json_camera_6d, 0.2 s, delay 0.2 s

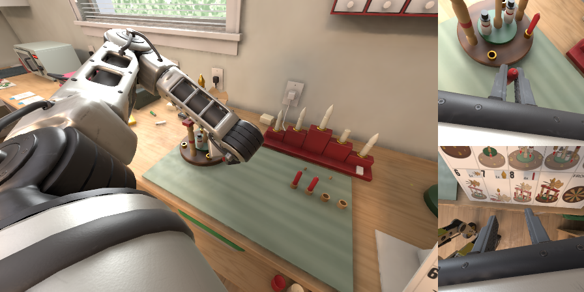R 467 256 61, 12 34 93, 97 16 -18, 44. L 17 9 515, -13 8 99, 98 -12 13, 13. Base. Head 49 41. Camera 1328, 0 -76 -65
{"right": {"position": [0.467, 0.256, 0.061], "rotation": [0.207, -0.928, 0.310, 0.971, 0.156, -0.182], "gripper": 0.044}, "left": {"position": [0.017, 0.009, 0.515], "rotation": [-0.126, -0.990, 0.066, 0.984, -0.116, 0.135], "gripper": 0.013}, "base": [0.000, 0.000, 0.000], "head": [0.851, 0.710]}

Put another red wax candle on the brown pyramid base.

{"right": {"position": [0.467, 0.256, 0.061], "rotation": [0.207, -0.928, 0.311, 0.971, 0.155, -0.183], "gripper": 0.044}, "left": {"position": [-0.034, -0.016, 0.560], "rotation": [-0.178, -0.983, 0.054, 0.969, -0.165, 0.186], "gripper": 0.000}, "base": [0.000, 0.000, 0.000], "head": [0.848, 0.710]}
